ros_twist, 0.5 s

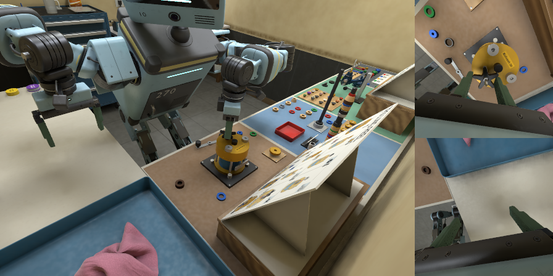R 295 -439 211, 0 0 -100, 0 -100 0, 110. L 464 -33 144, 0 0 -100, 66 -75 0, 48. Base. Camera 862 -513 577, -57 55 -61, 66 75 6

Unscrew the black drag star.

right_twist: {linear: {x: 0.000, y: 0.000, z: 0.000}, angular: {x: 0.00, y: 0.00, z: 0.00}}
right_gripper: {position: 0.110}
left_twist: {linear: {x: -0.002, y: -0.009, z: 0.000}, angular: {x: 0.01, y: 0.00, z: 2.09}}
left_gripper: {position: 0.038}
cmd_vel: {linear: {x: 0.000, y: 0.000}, angular: {z: 0.000}}
